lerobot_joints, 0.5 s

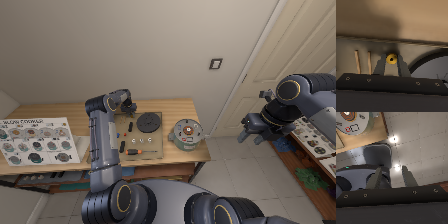R joints -6 -15 5 106 -18 92 11, 282 -262 1223, 0 0 -100, 0 -100 0, 48. L joints 13 62 -7 52 -15 62 0, 620 372 885, 0 0 -100, 17 -98 0, 26. Torso joints 580. Base. Camera 52 9 1593, 67 7 -74, 11 -99 0
{"right_j1.pos": -5.9, "right_j2.pos": -14.8, "right_j3.pos": 5.3, "right_j4.pos": 106.4, "right_j5.pos": -18.3, "right_j6.pos": 92.2, "right_j7.pos": 10.9, "right_grip.pos": 43, "left_j1.pos": 13.5, "left_j2.pos": 61.6, "left_j3.pos": -7.4, "left_j4.pos": 51.9, "left_j5.pos": -14.5, "left_j6.pos": 61.8, "left_j7.pos": -0.4, "left_grip.pos": 24, "t1.pos": 579.5, "forward.pos": 0.0, "left.pos": 0.0, "turn_left.pos": 0.0}

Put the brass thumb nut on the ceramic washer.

{"right_j1.pos": -5.9, "right_j2.pos": -14.9, "right_j3.pos": 5.3, "right_j4.pos": 106.4, "right_j5.pos": -18.3, "right_j6.pos": 92.2, "right_j7.pos": 10.9, "right_grip.pos": 43, "left_j1.pos": 4.6, "left_j2.pos": 51.2, "left_j3.pos": -10.6, "left_j4.pos": 61.0, "left_j5.pos": -12.7, "left_j6.pos": 65.0, "left_j7.pos": 16.4, "left_grip.pos": 14, "t1.pos": 579.5, "forward.pos": 0.0, "left.pos": -0.2, "turn_left.pos": 0.0}
